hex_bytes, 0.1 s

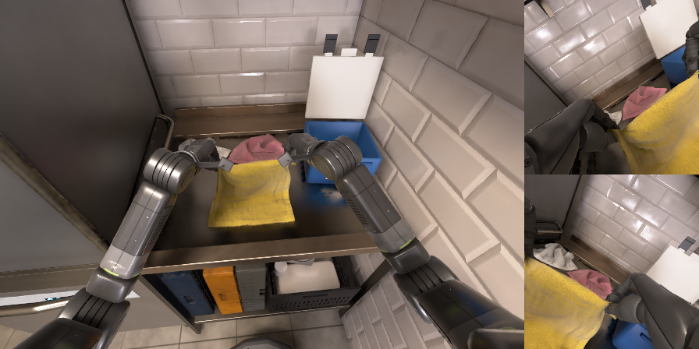R 78 452 494, -21 93 30, -18 -33 93, 0, tips 15 45 125, 23 54 127, 7 54 128, -12 47 121, -27 49 110. L -132 452 471, 15 93 34, 1 34 -94, 0, tips 15 -41 125, 22 -52 126, 3 -50 126, -12 -47 122, -28 -49 109. Base. Head -6 46. Camera 1476, 0 72 70, 100 0 0

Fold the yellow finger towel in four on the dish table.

7EB84087A800800800FFF8008008008008008008008008008008008008008008007E47C48767DB7FF7F9FFF800800800800800800800800800800800800800800800800800800800800
